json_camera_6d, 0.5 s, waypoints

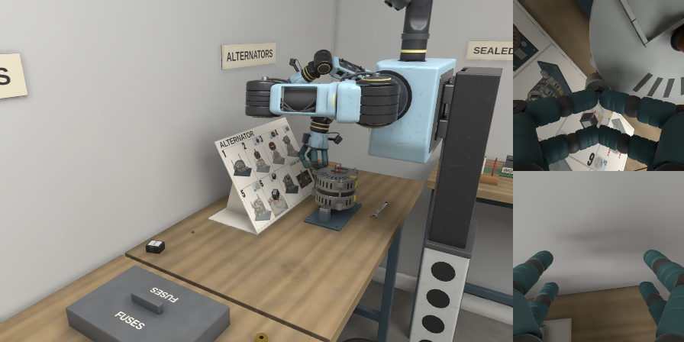R 107 -305 1535, -61 41 67, 63 -27 73, 87, tips 19 -52 131, 19 52 131, -19 52 131, -19 -52 131. L 176 0 1251, -16 95 28, 34 32 -88, 0, tips 19 8 109, 19 -8 109, -19 -5 107, -19 5 107. Base. Camera 565, 0 -94 -34
{"right": {"position": [0.107, -0.305, 1.535], "rotation": [-0.480, -0.872, 0.094, 0.627, -0.266, 0.732], "gripper": 0.087, "thumb": [0.019, -0.052, 0.131], "index": [0.019, 0.052, 0.131], "middle": [-0.019, 0.052, 0.131], "ring": [-0.019, -0.052, 0.131]}, "left": {"position": [0.176, 0.000, 1.251], "rotation": [0.926, 0.050, 0.374, 0.340, 0.318, -0.885], "gripper": 0.000, "thumb": [0.019, 0.008, 0.109], "index": [0.019, -0.008, 0.109], "middle": [-0.019, -0.005, 0.107], "ring": [-0.019, 0.005, 0.107]}, "base": [0.000, 0.000, 0.000]}

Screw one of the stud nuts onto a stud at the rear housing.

{"right": {"position": [0.108, -0.305, 1.536], "rotation": [-0.480, -0.872, 0.094, 0.627, -0.266, 0.732], "gripper": 0.087, "thumb": [0.019, -0.052, 0.131], "index": [0.019, 0.052, 0.131], "middle": [-0.019, 0.052, 0.131], "ring": [-0.019, -0.052, 0.131]}, "left": {"position": [0.177, -0.003, 1.265], "rotation": [0.938, 0.268, -0.221, -0.304, 0.327, -0.895], "gripper": 0.000, "thumb": [0.019, -0.003, 0.099], "index": [0.019, 0.008, 0.095], "middle": [-0.019, 0.009, 0.095], "ring": [-0.019, -0.009, 0.095]}, "base": [0.000, 0.000, 0.000]}
